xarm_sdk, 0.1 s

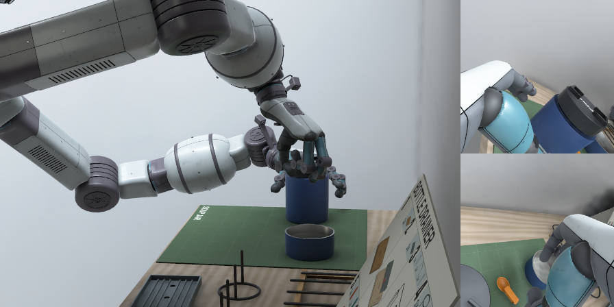R 776 -31 125, -3 -2 -100, 46 -89 0, 30, tips 24 23 134, 24 93 138, 9 54 93. L 832 141 62, -23 -92 -33, -97 25 -2, 119, tips 22 14 152, 30 -130 153, 6 -130 155. Base. Camera 419 -1517 505, 14 97 -21, 99 -15 -2
right.set_servo_cartesian([775.6, -31.5, 125.1, 179.8, 2.0, 27.2])
right.set_gripper_position(214)
right.move_thumb(24.3, 23.1, 134.3)
right.move_index(24.2, 92.9, 137.8)
right.move_middle(8.7, 54.1, 93.2)
left.set_servo_cartesian([832.1, 141.0, 62.3, -176.3, -70.6, -107.8])
left.set_gripper_position(850)
left.move_thumb(21.6, 13.9, 151.8)
left.move_index(29.7, -130.0, 153.4)
left.move_middle(5.8, -129.8, 154.7)
base.move(0.0, 0.0, 0.0)

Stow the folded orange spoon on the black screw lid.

right.set_servo_cartesian([775.6, -31.1, 87.6, 179.7, 2.0, 27.2])
right.set_gripper_position(154)
right.move_thumb(24.7, 29.7, 132.4)
right.move_index(23.4, 92.0, 141.7)
right.move_middle(8.6, 53.9, 92.7)
left.set_servo_cartesian([832.0, 141.5, 62.5, -176.2, -70.6, -107.8])
left.move_thumb(21.7, 13.6, 152.3)
left.move_index(29.6, -129.9, 153.9)
left.move_middle(5.8, -129.5, 154.7)
